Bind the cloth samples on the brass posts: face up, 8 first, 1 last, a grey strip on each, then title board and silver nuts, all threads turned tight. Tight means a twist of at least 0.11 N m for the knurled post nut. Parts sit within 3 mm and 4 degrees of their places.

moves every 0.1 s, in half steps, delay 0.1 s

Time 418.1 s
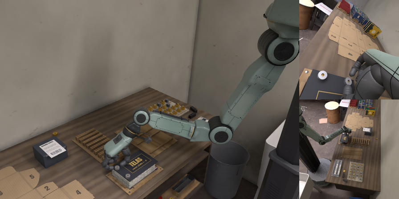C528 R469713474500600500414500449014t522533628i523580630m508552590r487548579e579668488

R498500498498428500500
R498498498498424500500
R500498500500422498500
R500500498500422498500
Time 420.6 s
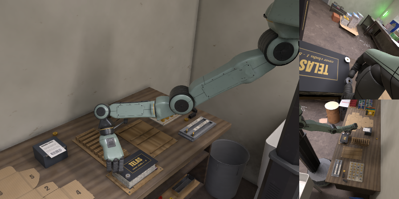C528 R469714472500600500537500407006t522537628i525572630m508552589r487548578e536635493

R500500502500508500500t500504498i500496497m500500496r500500496
R500500502500528500500t500505499i501494498m500500496r500500497
R500500502500542500500i501493497m500500496r500500497
R500500502500548500500t501507498m500500496r500501497
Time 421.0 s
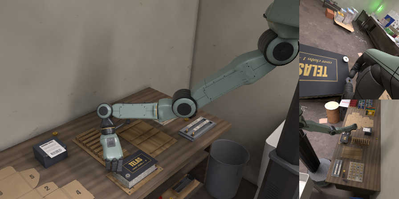C528 R469714473500600500524500403004t522538628i524571630m508552583r487548574e539639493

R500500504500556500500t501508497i501491496m500500496r500501497
R500500504498564500500t502509496i502490495m500500496r500501497
R500502502498572500500m500501497r500501497
R502502504500576500500t501510496i502489495m500501498
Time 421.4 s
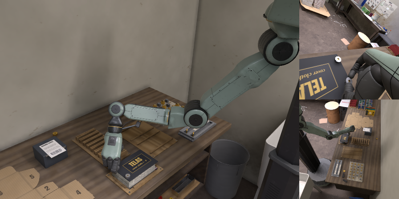C528 R469714473500600500480500402004t522538628i524571630m508552578r487549570e552652494

R502500502500576500500m500502498r500501498
R502502502500574502500
R502502502500572502500
R504502502500570500500
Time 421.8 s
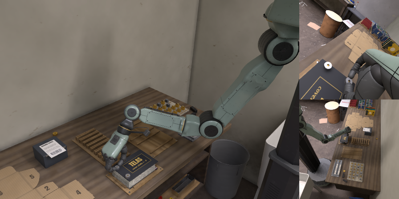C528 R469714474500600500430500428005t522538628i524571631m508554576r487551567e569663492

R504502502502566500500
R502502500502564500500
R504502500500562500500
R504502500500562502500
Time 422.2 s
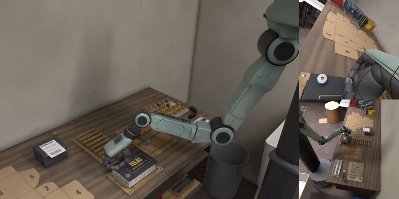C528 R469714474500600500404500471005t522538628i524571631m508554576r487551567e580668487

R504502500502560500500
R502502500502560500500
R502502500502560500500
R504502500502562500500
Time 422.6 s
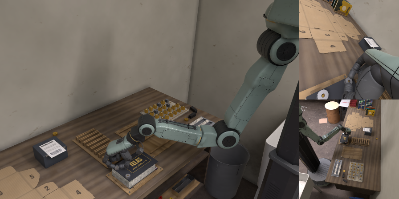C528 R470714474500600499401500516005t522538628i524571631m508554576r487551567e585670484

R504502498500564498500
R502502498500566498500
R502502498502568500500
R502502498502570500500
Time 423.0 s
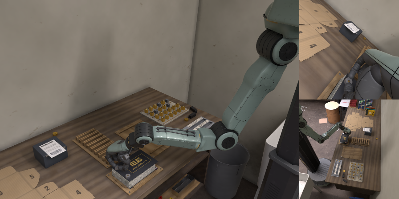C528 R470714475500600499417500556005t522538628i524571631m508554576r487551567e581668479

R502502498500574498500
R502502496500576498500
R502502496500576498500
R500500496500578498500
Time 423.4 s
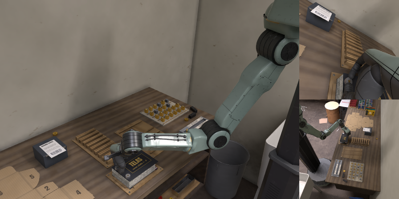C528 R471714474499600500466500594005t522539628i524571631m508554576r487551567e570662473

R500500496500576498500
R500500496500570498500
R500500496498562498500
R500500498498536498500
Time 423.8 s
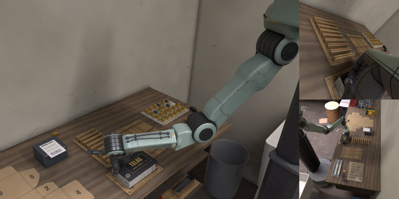C528 R471714474499600500521500598005t522539628i524571631m508554576r487551567e553651467

R500500500500512498500
hold
hold
R500500500498498500500t501507498i501492496r500501500
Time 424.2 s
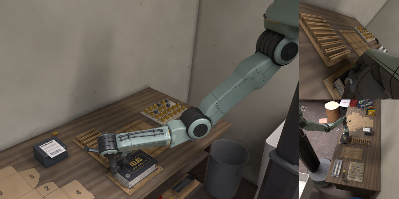C528 R471714474500600501531499595005t522538628i524571631m508554576r487551567e547645466

R500500500498496500500t500502499i500498499r500501500
R500500500500494500500t500499500i500501500r500499500
R500498498500494500500r500499500
R500496498500496500500t500499500i500501500
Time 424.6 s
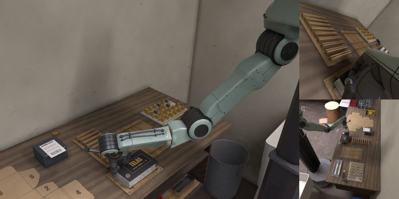C528 R471714474500600500528500596006t522537628i524572631m508554576r487551567e548646467

R500496500500492500500t500499500i500501500
R500498502500468500500t500496500i500503499
R500500502500442500500t500494500i499508499m500499504r500499504
R502500502500430500500t500496500i499507499m500498508r500499506
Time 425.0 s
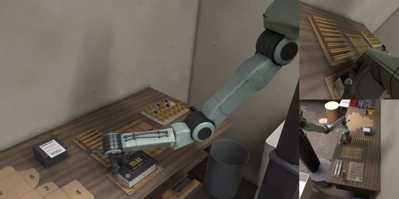C528 R471714474500600500511500599010t522535628i524575631m508554576r487550567e552650467

R502498504500424502500i499504500m500499510r500499506
R500500504500420502500t501501500r500499507
R498502504502420502500m500501506r500499506
R498500502500424502500r500500505
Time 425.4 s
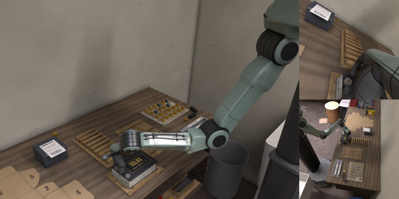C528 R471713474501600500454501589015t522532628i523580631m508552586r487548576e568662472

R498500502500426502500
R498500502500428502500r500500501
R498502500498434500500
R498500500498436500500
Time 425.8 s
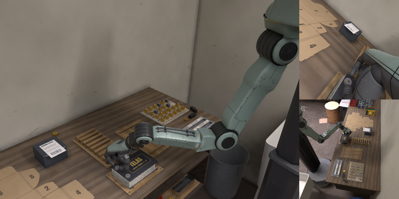C528 R470713474500600501414500551015t522533628i523580631m508553589r487549579e581668479

R498500502498438502500
R498502502498438502500
R498500500498440500500
R498500500498440500500
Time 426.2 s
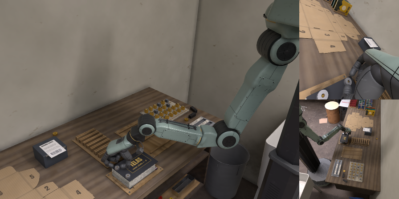C528 R470713474500600500400500505015t523533628i523580631m508553589r487548580e585670483

R496502500498438500500
R496500500500438500500
R498500500500438500500
R498500498498436500500
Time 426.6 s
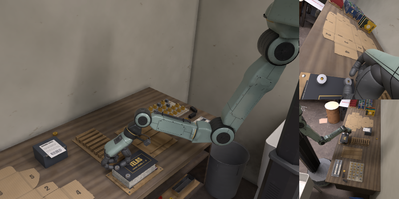C528 R469713474500600501406500465015t523533628i523580631m508553589r487548580e581668487

R498500498498434500500
R498500500498430500500
R498500500500426498500
R498498498500422498500
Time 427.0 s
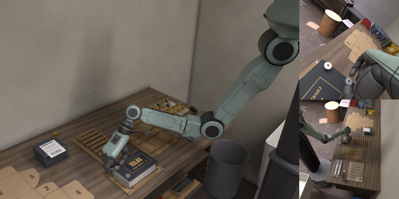C528 R469714474499600500441500420015t523533628i523580631m508553589r487548580e570664491

R500498496498422498500
R500498498500424498500
R502498498500432498500
R502498498500438498500
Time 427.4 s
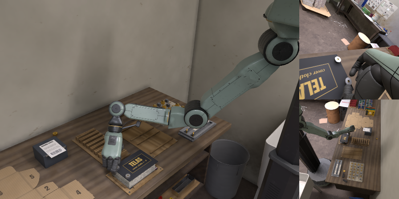C528 R469713473499600500494500400015t523533628i523580631m508553589r487548580e553652494

R502500498500442498500
R500504498500452500500
R500506498500466500500
R502502500500482500500
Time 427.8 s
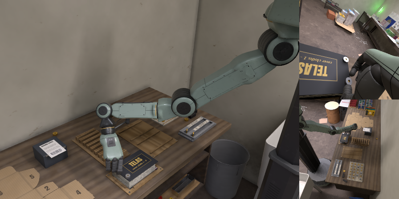C528 R469714473500600500534500406015t523533628i523580631m508553589r487548580e538638493

hold
hold
R500500500
hold
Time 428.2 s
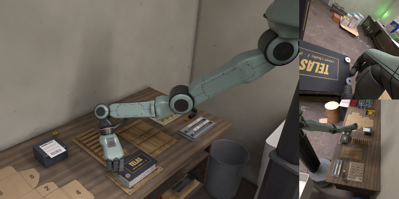C528 R469714473500600500538500408015t523533628i523580631m508553589r487548580e535634493

hold
Rt500502501i501497500
Rt500504500i501495500
Rt500504500i501495500
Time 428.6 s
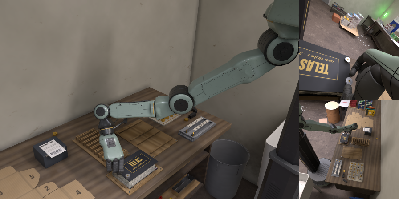C528 R469714473500600500538500408014t523533628i523580631m508553589r487548580e535634493

Ri500495500
Ri500495500
Rt499497500i500495500
Rt500498500i500499500
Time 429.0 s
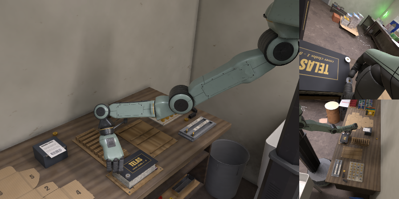C528 R469714473500600500538500407007t523537629i524573631m508553589r487548580e535634493

Rt500503498i501496497m500500499r500500499
Rt501509497i502493496m500500496r500500496
Rt501511496i502490495
R500500502500506500500t501509497m500500496r500500496
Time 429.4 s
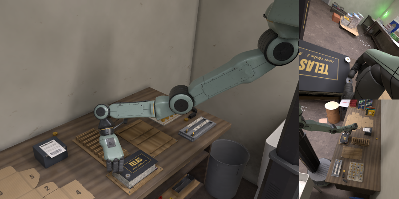C528 R469714473500600500538500407005t522538628i525571630m508553587r487548577e535634493

R500500502500524500500t501509497i501490496m500500496r500500497
R500500502500540500500i502489495m500500496r500500497
R500500502500548500500t501510496m500500496r500501497
R500502504500556500500m500500496r500501497
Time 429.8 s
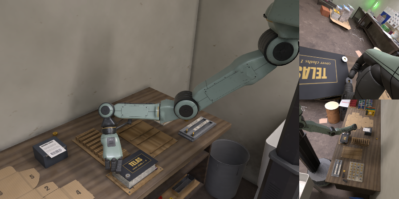C528 R469714473500600500518500402005t522538628i524571630m508553582r487548573e541641494

R500502504500564500500
R500502502500570500500m500500497r500501497
R502502504500574500500
R502502504500576502500t503510496m500501498r500501498
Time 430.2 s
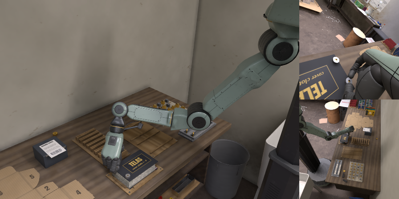C528 R469714473501600500469501405005t521538628i525571631m508553578r487550569e556655494

R502502502500574502500m500501498r500501498
R502502502500572502500
R502502502500570500500
R502502502500568500500
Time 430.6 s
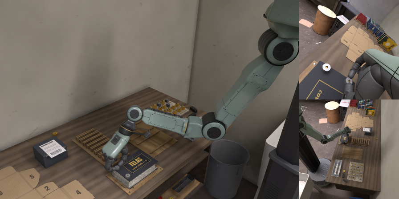C528 R469714474500600500424500436005t521538628i525571631m508554576r487551567e572665491

R504502502500566502500
R504502500500564502500
R504502500502560500500
R504502500502560500500
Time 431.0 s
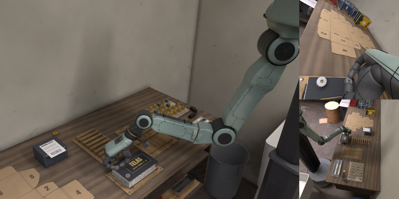C528 R469714474500600499402500479005t521538628i525571631m508554575r487551567e582669487

R502502500502560500500
R504502500500560500500
R504502498500560500500
R502502498502562500500
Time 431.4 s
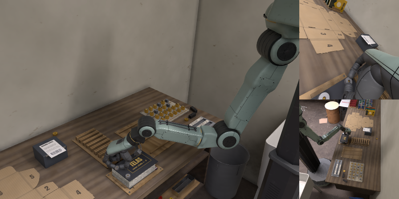C528 R470714475500600499402500519005t522538628i525571631m508554575r487551567e585670483

R502502498502566500500
R502502498502568500500
R502502498500570498500
R502502498500572498500
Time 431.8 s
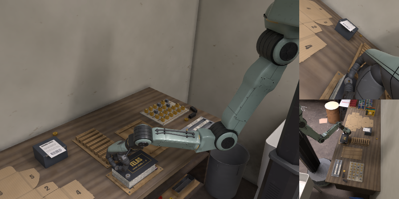C528 R470714474499600500427500568005t522538628i525571631m508554575r487551567e580668478

R502502496502572498500
R502500498502550498500
R500500498
hold
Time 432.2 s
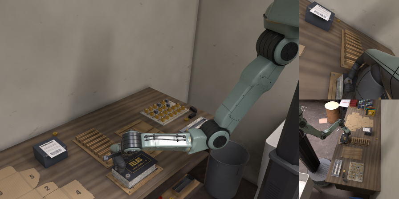C528 R471714474499600500460500592005t521538628i525571630m508554575r487551567e569662472

Rt504510496i501490495r500501500
R500500500500502500500
R500502498500522500500
R500502498500546500500
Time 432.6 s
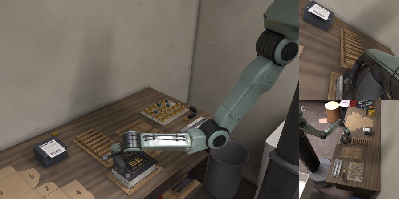C528 R471714474500600500464500593005t521538628i524570630m508554575r487552567e569662472

R500502496500558498500
R500502496500560498500
R500502496500562500500
R500502496500560500500
